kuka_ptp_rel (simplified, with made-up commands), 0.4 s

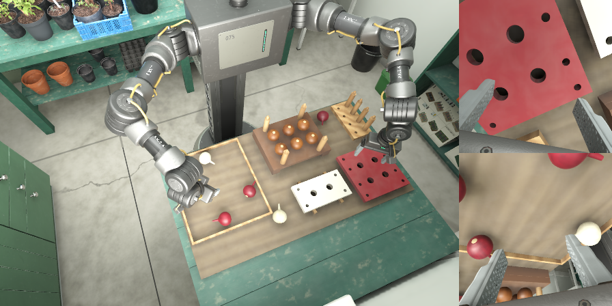R joints 107 36 -125 78 -67 48 3, 534 -302 133, -32 39 -86, -78 -63 0, 68. L joints 107 25 -128 68 -67 26 -87, 637 328 123, 0 0 -100, -65 -76 0, 92. Torso joints 780. Base. Camera 910 -359 1068, -45 17 -88, 36 93 0

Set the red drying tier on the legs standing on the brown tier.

R: PTP_REL {A1 -0.01, A2 0.11, A3 0.09, A4 0.21, A5 0.04, A6 -0.15, A7 0.12}
L: PTP_REL {A1 -7.59, A2 -2.52, A3 1.03, A4 -15.44, A5 -0.44, A6 1.60, A7 -13.33}
